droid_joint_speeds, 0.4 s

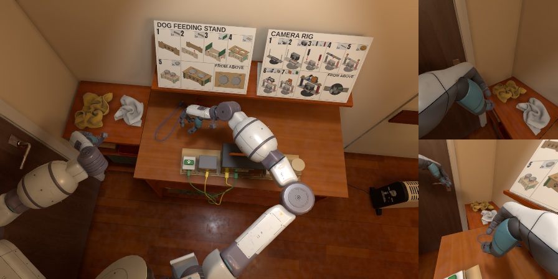R joints 154 71 -119 92 140 -51 -18, 756 -365 1003, -13 49 -86, 86 49 15, 12, tips 21 35 153, 23 81 155, 9 54 93. L joints 140 33 -90 111 52 -101 133, 810 50 1074, 47 -20 -86, -60 -79 -14, 3, tips 21 -42 153, 24 -75 155, 9 -54 93. Torso joints 292. Base. Camera 208 -285 2181, 36 -13 -93, -32 -95 1

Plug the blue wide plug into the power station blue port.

[-0.10, -0.08, 0.09, -0.04, -0.25, 0.05, 0.03, 0.90, -0.001, 0.003, 0.000, 0.000, 0.000, 0.000, 0.000, 0.000, 0.000, -0.02, -0.03, -0.03, 0.08, -0.11, 0.02, 0.03, 0.94, 0.002, 0.011, 0.000, 0.000, -0.009, 0.000, 0.000, 0.000, 0.000, 0.002, 0.000, 0.000, 0.000]
